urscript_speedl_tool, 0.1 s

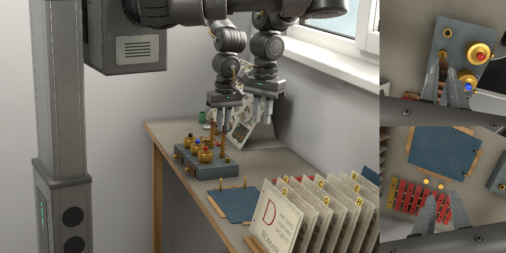R 216 448 1498, 0 100 0, -77 0 64, 22. L 125 550 1740, 0 100 0, -94 0 -34, 13. Base. Camera 701, 1 30 95, 100 -3 0

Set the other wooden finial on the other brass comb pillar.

speedl(in_tool([0.000, 0.000, 0.000, 0.00, 0.00, 0.00]), a=5) # right
rq_move(204) # right
speedl(in_tool([-0.005, 0.000, 0.000, 0.00, 0.00, 0.00]), a=5) # left
rq_move(200) # left
set_base([0.000, 0.000, 0.00])
